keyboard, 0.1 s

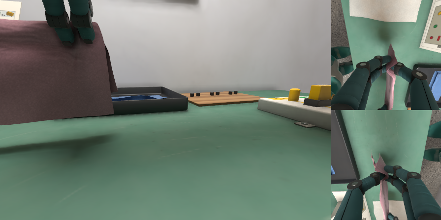R -101 -43 195, -1 100 0, 23 1 -97, 0, tips 0 -8 142, 12 4 142, -12 1 145. L -275 -42 145, -1 100 1, -24 -1 97, 0, tips 0 14 143, 12 4 143, -12 3 144. Base. Head -14 14. Camera 101, 0 25 97, 100 0 0

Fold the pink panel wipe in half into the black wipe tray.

R> d9 r3 w9 i1 L> d9 r2 w9 i1
